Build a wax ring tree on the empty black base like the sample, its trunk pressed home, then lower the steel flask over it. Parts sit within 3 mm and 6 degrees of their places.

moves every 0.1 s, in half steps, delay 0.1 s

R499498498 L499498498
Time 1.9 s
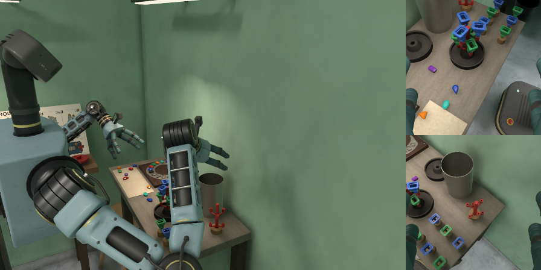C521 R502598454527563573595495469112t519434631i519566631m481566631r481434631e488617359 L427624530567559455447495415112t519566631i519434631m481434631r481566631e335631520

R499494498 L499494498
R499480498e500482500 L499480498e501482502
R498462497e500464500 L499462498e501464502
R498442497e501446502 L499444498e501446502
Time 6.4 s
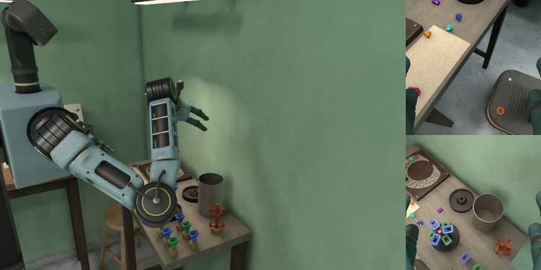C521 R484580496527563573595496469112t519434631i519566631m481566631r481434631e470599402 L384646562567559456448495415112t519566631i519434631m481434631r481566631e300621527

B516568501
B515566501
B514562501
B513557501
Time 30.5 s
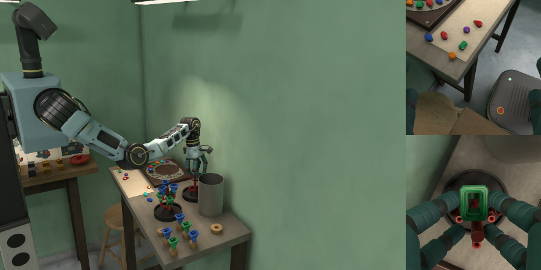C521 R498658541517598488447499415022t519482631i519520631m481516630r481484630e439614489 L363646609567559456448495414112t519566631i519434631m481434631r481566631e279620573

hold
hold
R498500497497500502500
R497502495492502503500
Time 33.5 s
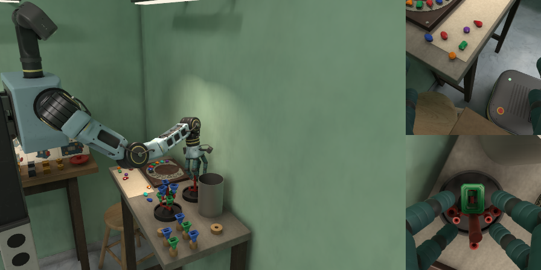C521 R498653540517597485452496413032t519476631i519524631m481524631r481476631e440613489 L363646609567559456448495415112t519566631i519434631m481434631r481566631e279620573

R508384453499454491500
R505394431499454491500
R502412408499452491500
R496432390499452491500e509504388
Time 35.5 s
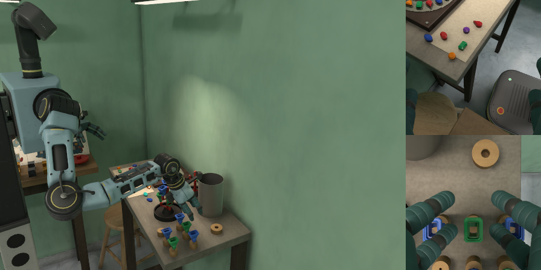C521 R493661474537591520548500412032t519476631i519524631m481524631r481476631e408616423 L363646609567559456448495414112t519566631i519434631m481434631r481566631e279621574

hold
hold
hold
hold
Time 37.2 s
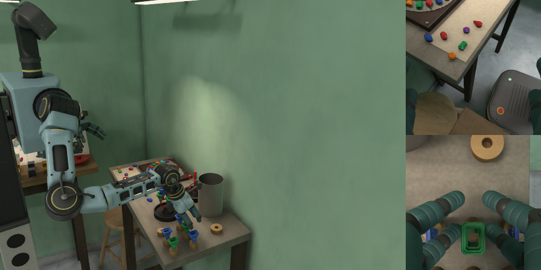C521 R493667474537591520548500412012t519486631i519515631m481519632r481480631e408617423 L363646609567559456448495414112t519566631i519434631m481434631r481566631e279620574

Rt500505500i500495500
R498500501t500505500i500495500r500500501
Rt500505500i500495500r500500501
Rt500505500i500495500r500500501
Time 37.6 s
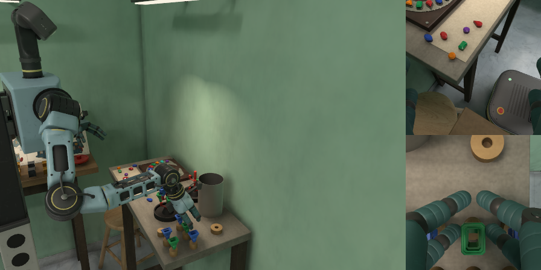C521 R493668474537591520548500412001t519492631i519509631m481519631r481479632e408617423 L363646609567559456448495414112t519566631i519434631m481434631r481566631e279620574

Rt500501499i500499499m500499499r500502499
Rt500501499i500497498m500496499r500505498
R499492498
R499480498t500502499i500496499m500495499r500505499
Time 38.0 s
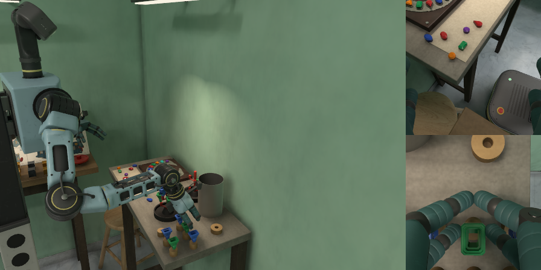C521 R493667474537591520548500412000t519493631i519507630m481519631r481481631e408617423 L363646609567559456448495414112t519566631i519434631m481434631r481566631e279620574

R500460500
R500438503
R498416511
R495396521
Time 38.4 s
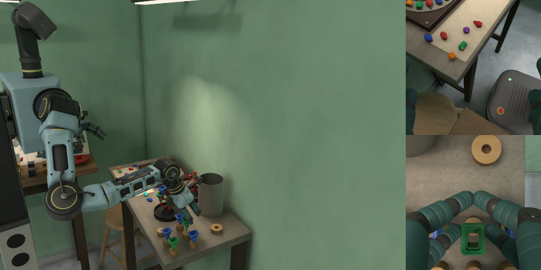C521 R493659475537591520548500412000t519494631i519507631m481518631r481481631e409616422 L363646609567559456448495414112t519566631i519434631m481434631r481566631e279620574

R493386539
R490380556500498500500e558478503
R490384573e574474511
R487392590e588470521
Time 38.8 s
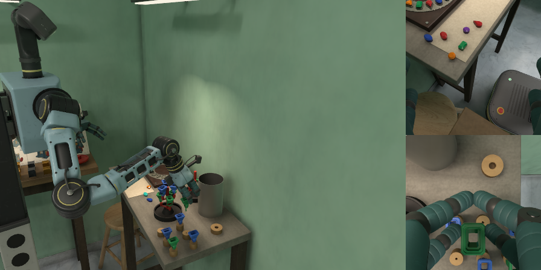C521 R492640482537591520548500412000t519494631i519507631m481518631r481481631e417613423 L363646609567559456448495414112t519566631i519434631m481434631r481566631e279621574

R487404602500492500500
R486416612500480500500
R486428620500468500500
R487440627500458500500
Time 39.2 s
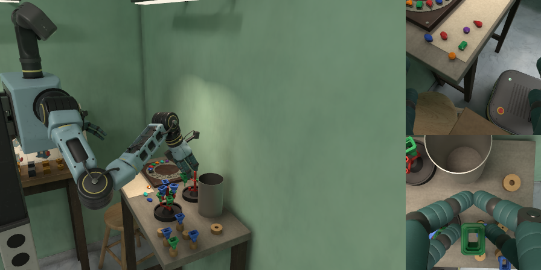C521 R490626500536591522555499417000t519494631i519507631m481518631r481481631e432607429 L363646609567559456448495414112t519566631i519434631m481434631r481566631e279621574

R487452631500454500500
R489464637500452500500
R491476641502450499500
R494490644502450499500
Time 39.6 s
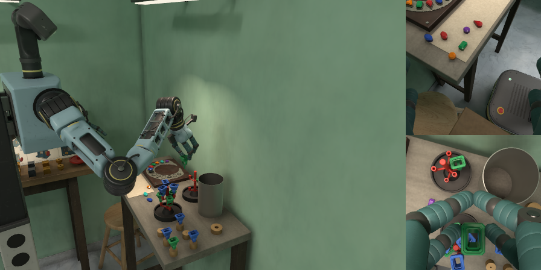C521 R488620521529591529574498433000t519494631i519507631m481518631r481481631e444606444 L363646609567559456448495414112t519566631i519434631m481434631r481566631e279621574

R499508640502450499500
R504528637502450499500
R512554624502450499500
R519580607502450499500
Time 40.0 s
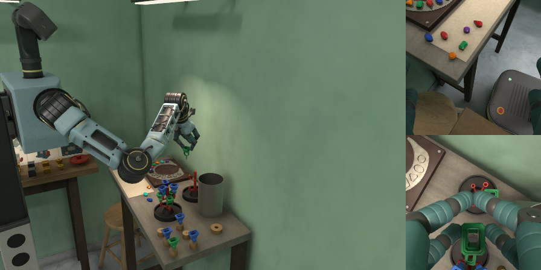C521 R489623544519591536590498456000t519494631i519507631m481518631r481481631e449607462 L363646609567559456448495414112t519566631i519434631m481434631r481566631e279621574

R525602578500450497500
R529618548500452497500
R526618523502456496500
R522610507502462496500
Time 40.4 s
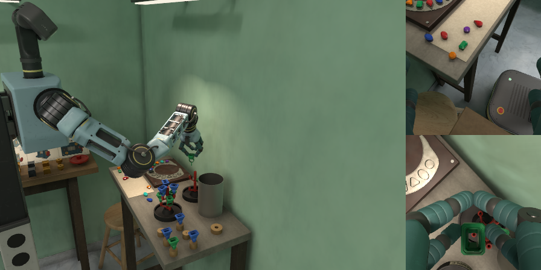C521 R493640554509592539598498481000t519494631i519507631m481518631r481481631e448608470 L363646609567559456448495414112t519566631i519434631m481434631r481566631e279621574

R513594498503468498500
R508576494502474499500
R504554495500482500500
hold
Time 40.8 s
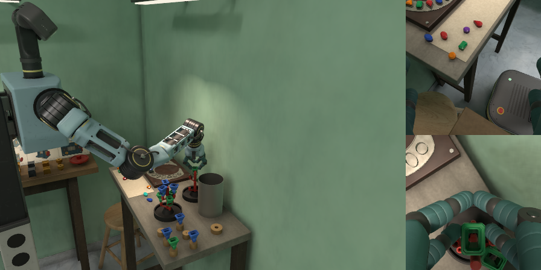C521 R495654554503591541600498497000t519494631i519507631m481518631r481481631e447610471 L363646609567559456448495414112t519566631i519434631m481434631r481566631e279621574

hold
R499502498
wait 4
R499504498
R499510498500500497500
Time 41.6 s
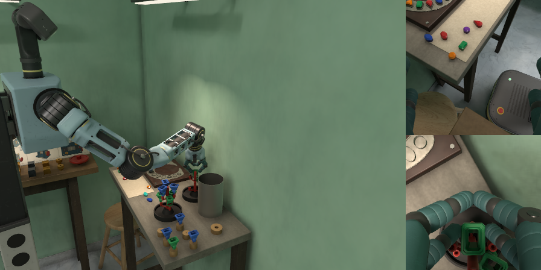C521 R495655554503591541600497499000t519494631i519507631m481518631r481481631e447611471 L363646609567559456448495414112t519566631i519434631m481434631r481566631e279621574

R499516498
R498518497
R498518497
R499516498
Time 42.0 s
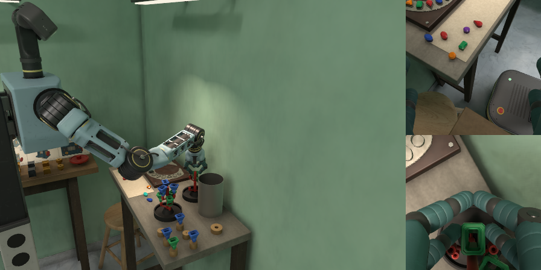C521 R495658554504591541600496499000t519494631i519507631m481518631r481481631e446611471 L363646609567559456448495414112t519566631i519434631m481434631r481566631e279621574

R499512498
R499508498
hold
hold
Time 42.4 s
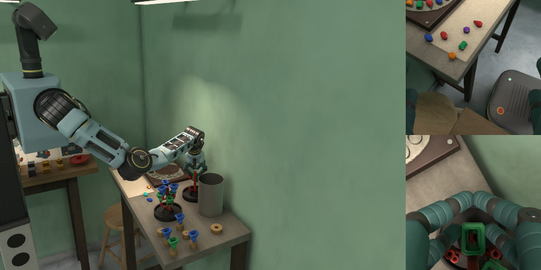C521 R495660554504591541600496499000t519494631i519507631m481518631r481481631e445612471 L363646609567559456448495414112t519566631i519434631m481434631r481566631e279621574

hold
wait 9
Rt500501500i500499499m500496499r500504499
Rt500494501i500506500m500500499r500501499
Rt500486500i500513500m500503500r500497499
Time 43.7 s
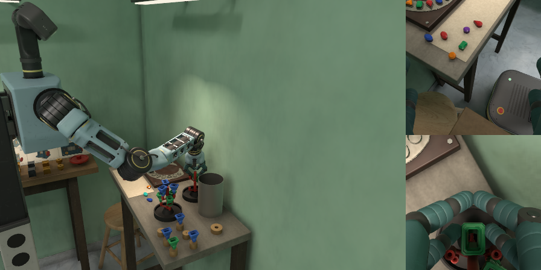C521 R495660554504591541600496499000t519493631i519508631m481519631r481481631e445612471 L363646609567559456448495414112t519566631i519434631m481434631r481566631e279621574

Rt500484500i500515500m500504500r500496500
Rm500504500
hold
Rm500501500
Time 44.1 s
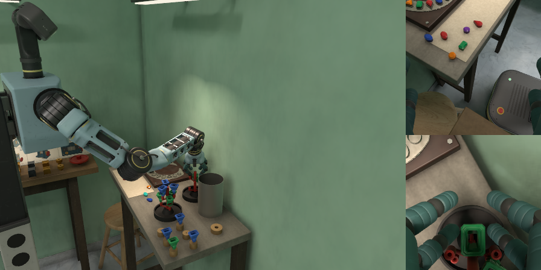C521 R495660554504591541600496499028t519477631i519522631m481523631r481477631e445612471 L363646609567559456448495414112t519566631i519434631m481434631r481566631e279621574

hold
R498486497t500499500i500502500m500501500r500498500
R497462495
R494430485500504500500r500499500
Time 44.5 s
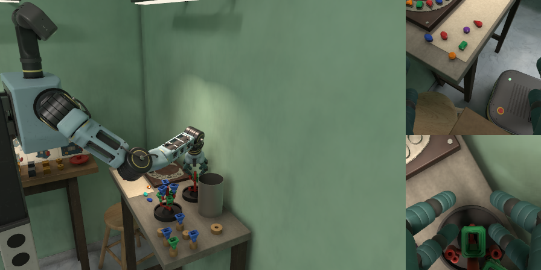C521 R495658554504591541600496499031t519476631i519524631m481524631r481476631e446612471 L363646609567559456448495414112t519566631i519434631m481434631r481566631e279621574

R493402469500510500500m500501500
R486390446501518502500
R483390424501524502500e507478424
R481402403503528500500
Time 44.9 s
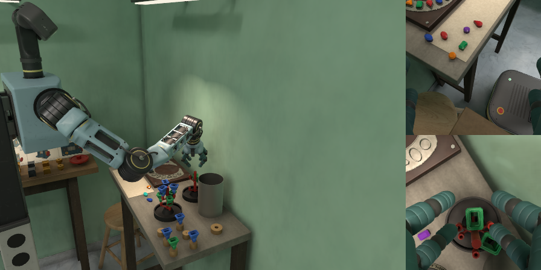C521 R493642547507591541599496491032t519476631i519524631m481524631r481476631e447609463 L363646609567559456448495415112t519566631i519434631m481434631r481566631e279621574

R480416389504530502500
R481432376504532502500
R481446369502532503500
R479460363501532502500
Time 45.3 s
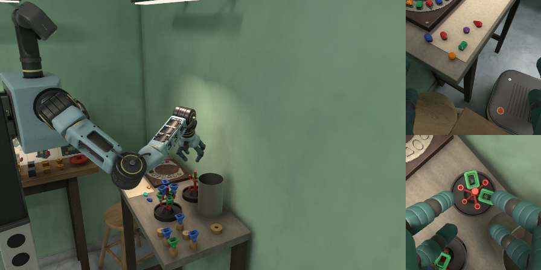C521 R491630529514590542596497473032t519476631i519524631m481524631r481476631e445605444 L363646609567559456448495415112t519566631i519434631m481434631r481566631e279620574

R478472361501532502500
R477482360501530502500e432454376
R476490362503530500500e414482399
R476500362503530500500e398518425
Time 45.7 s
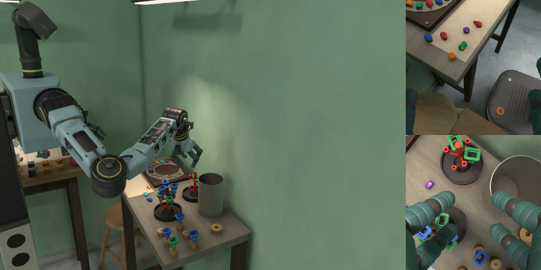C521 R488626506521589540590498457032t519476631i519524631m481524631r481476631e434599424 L363646609567559456448495415112t519566631i519434631m481434631r481566631e279620574

R475510361500530500500e384546450
R474520359500532500500e375556465
R474530359500532500500
R471544361500534500500
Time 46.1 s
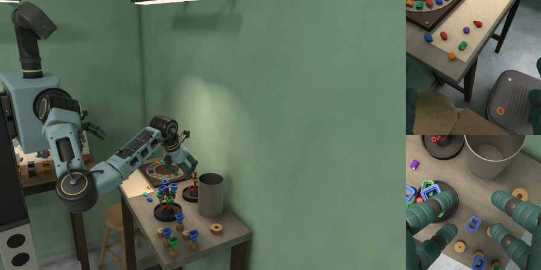C521 R484628485528588538582499443032t519476631i519524631m481524631r481476631e415608417 L363646609567559456448495415112t519566631i519434631m481434631r481566631e279621574

R469556365500534500500
R467568374500534500500
R466578382500534500500
R465590395500532500500
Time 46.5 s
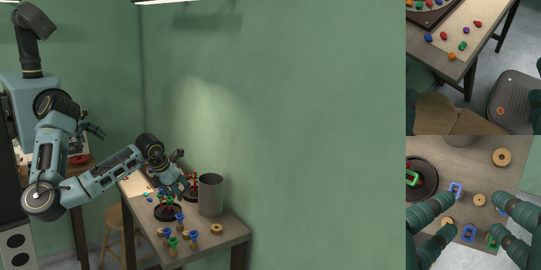C521 R480638464535587534570500429032t519476631i519524631m481524631r481476631e394614418 L363646609567559456448495415112t519566631i519434631m481434631r481566631e279621574

R466604407500532500500
R467612423499532498500
R471616442499530498500e424512534
R478608462499526498500
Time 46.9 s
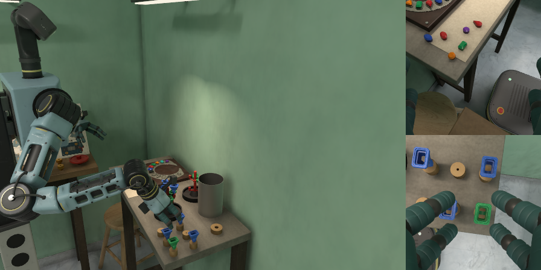C521 R475655451541587528556500417032t519476631i519524631m481524631r481476631e378617423 L363646609567559456448495414112t519566631i519434631m481434631r481566631e279621574

R485592479500522500500
R492566489500516500500
R497536495
hold
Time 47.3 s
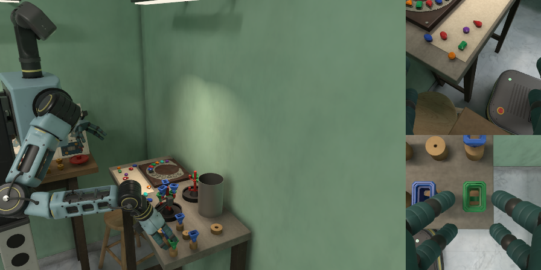C521 R473667448543587524548500412032t519476631i519524631m481524631r481476631e373619427 L363646609568559456448495414112t519566631i519434631m481434631r481566631e279620574

hold
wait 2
R500508500
R503514500500498497500
R503520500
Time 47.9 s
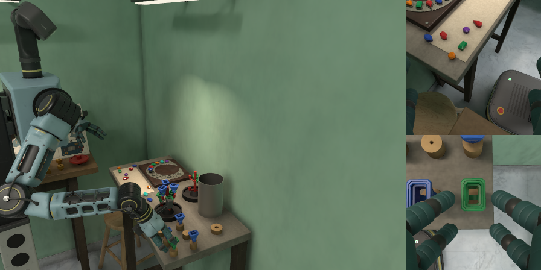C521 R473669448544587524548500412032t519476631i519524631m481524631r481476631e373619427 L363646609568559456448495414112t519566631i519434631m481434631r481566631e279620574

R502520499
R500516500
hold
R500504500
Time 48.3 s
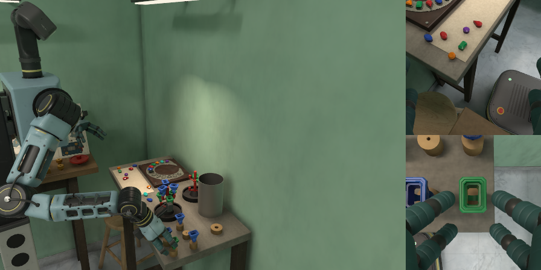C521 R473672448544586524548500412032t519476631i519524631m481524631r481476631e373619428 L363646609568559456448495414112t519566631i519434631m481434631r481566631e279620574

hold
Rt500505500i500495500m500495500r500505500
hold
Rt500505500r500505500
Rt500505500i500495500m500495500r500505500
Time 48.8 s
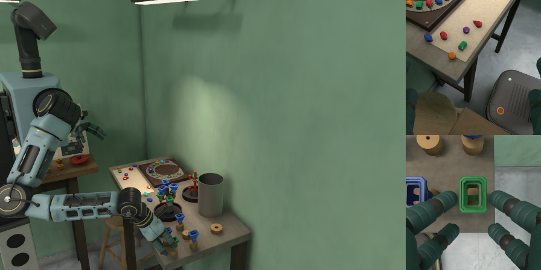C521 R474672448544586524548500412024t519480631i519521631m481521631r481479631e373619428 L363646609568559456448495414112t519566631i519434631m481434631r481566631e279620574

Rm500495500r500505500
Rt500502499i500497499m500497499r500503499
Ri500497499
hold
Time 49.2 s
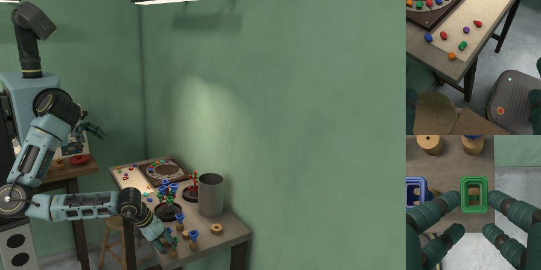C521 R473672448544586524548500412022t519482631i519520631m481516631r481484631e373619428 L363646609568559456448495414112t519566631i519434631m481434631r481566631e279620574

hold
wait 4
R501502502
hold
hold
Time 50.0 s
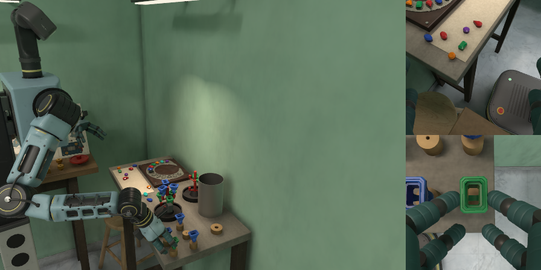C521 R474672448544586524548500412022t519481631i519520631m481516630r481484630e373620428 L363646609568559456448495414112t519566631i519434631m481434631r481566631e279620574

R500500500
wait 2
R500488500
R500476500
R501456502
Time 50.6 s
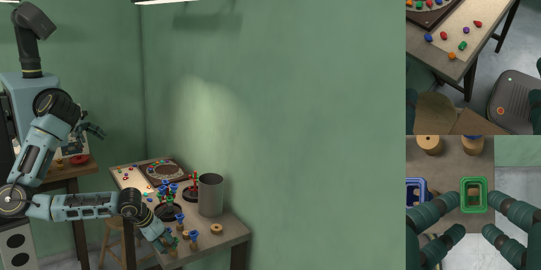C521 R474671448544586524548500412022t519481631i519520631m481516630r481484630e373619428 L363646609568559456448495414112t519566631i519434631m481434631r481566631e279620574

R501442504
R503424515
R507412527
R511406551
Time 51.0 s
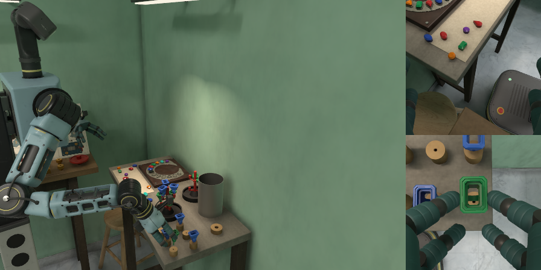C521 R474661449544586524548500412022t519481631i519520631m481516630r481484630e374618426 L363646609568559456448495414112t519566631i519434631m481434631r481566631e279620574

R516406572e551504486
R518416595e569508490
R520426611
R520440623
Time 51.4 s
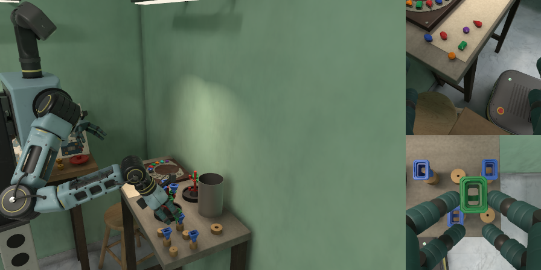C521 R476647461544586524548499412022t519481631i519520631m481516630r481484630e384619424 L363646609568559456448495414112t519566631i519434631m481434631r481566631e279621574

R519452628
R517462632
R517472635502500499500
R515482636
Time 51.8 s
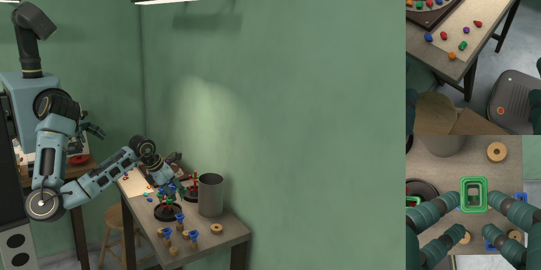C521 R479639482544587523548499412022t519481631i519520631m481516630r481484630e401622428 L363646609567559456448495414112t519566631i519434631m481434631r481566631e279621574

R514490637502502499500
R512500638
R510508640e582514582
R509520638
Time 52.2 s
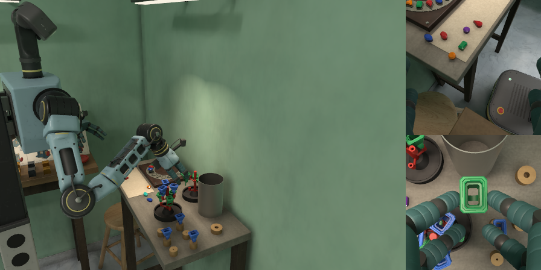C521 R482638504545586522547499411022t519481631i519520631m481516630r481484630e417625439 L363646609567559456448495414112t519566631i519434631m481434631r481566631e279621574

R508532634
R505550626503498498500
R503566613
R501578588
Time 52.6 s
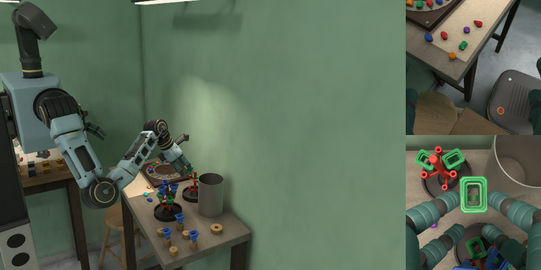C521 R484644525545586522546499411022t519481631i519520631m481516630r481484630e424627454 L363646609567559456448495414112t519566631i519434631m481434631r481566631e279621574

R499582562
R498576536
R497562517
R496540505e493504497
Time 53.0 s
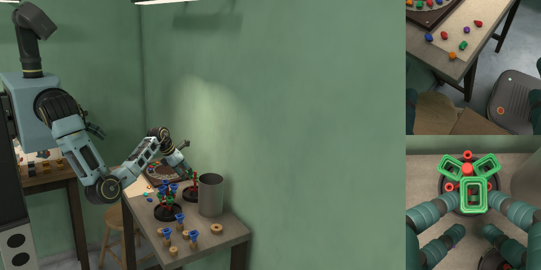C521 R484656535546586523547499412022t519481631i519520631m481516630r481484630e421629459 L363646609567559456448495414112t519566631i519434631m481434631r481566631e279620574

hold
R497508500
hold
hold
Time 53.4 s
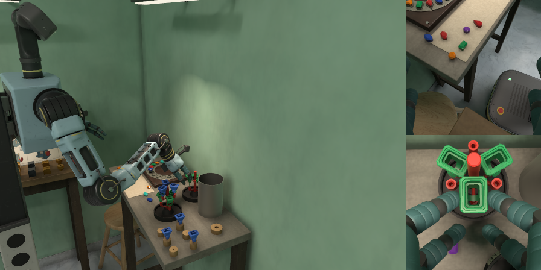C521 R484660536546586524547499412022t519481631i519520631m481516630r481484630e421630458 L363646609567559456448495414112t519566631i519434631m481434631r481566631e279621574

hold
hold
hold
R499498496
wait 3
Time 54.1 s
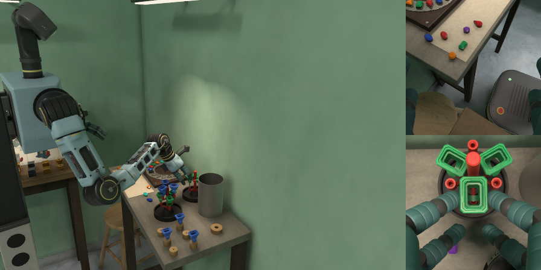C521 R484660536546586524547499412022t519481631i519520631m481516630r481484630e421630458 L363646609567559456448495414112t519566631i519434631m481434631r481566631e279621574

hold
R499504498497502500500
R499508498496502501500
R499514498
R499518498497500500500
R499518498
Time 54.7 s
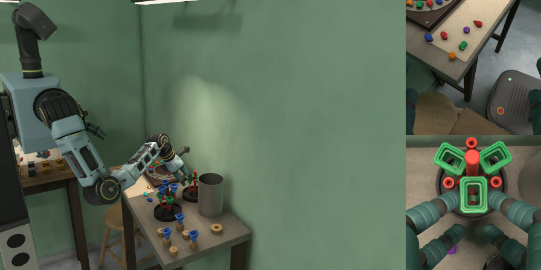C521 R484661536546586522546498411022t519481631i519520631m481516630r481484630e421630459 L363646609567559456448495414112t519566631i519434631m481434631r481566631e279621574

R499516498
R499512498
R497508500
hold
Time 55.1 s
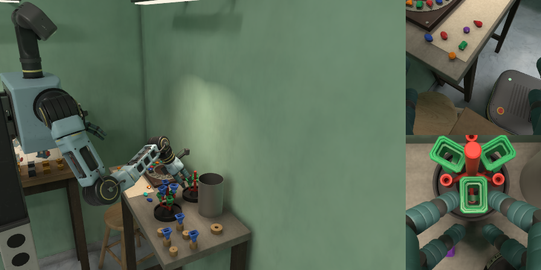C521 R484664536546586521546497411022t519481631i519520631m481516630r481484630e420630459 L363646609567559456448495414112t519566631i519434631m481434631r481566631e279621574

hold
R499500498
hold
hold
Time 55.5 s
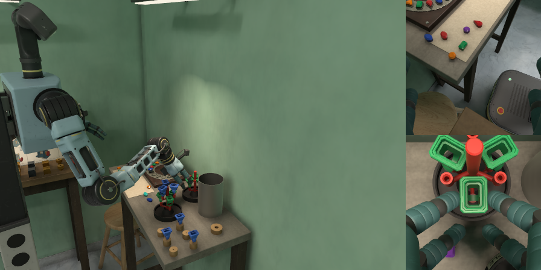C521 R484664536546586521546497411022t519481631i519520631m481516630r481484630e420630459 L363646609567559456448495414112t519566631i519434631m481434631r481566631e279621574

Rt500501500i500498499
Rt500501500i500500499
Rt500498500i500502500m500502500r500498500
Rt500497500i500503500m500504500r500496500
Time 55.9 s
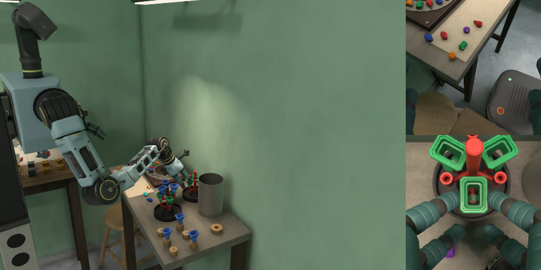C521 R484664536546586521546497411023t519481631i519521631m481517630r481484630e420630459 L363646609567559456448495414112t519566631i519434631m481434631r481566631e279621574

Rt500497500
Rm500503500r500496500
Rt500499500m500503500r500497500
Rt500499500m500503501r500497501
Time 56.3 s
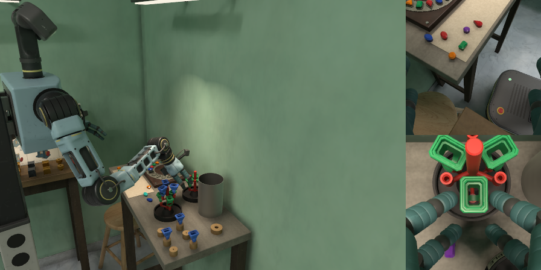C521 R484664536546586521546497411028t519478631i519523631m481520630r481479630e420630459 L363646609567559456448495414112t519566631i519434631m481434631r481566631e279621574

R500486497t500498500i500502500m500504501r500496501
R502464496t500498500
R505432489
R509404479e529484496
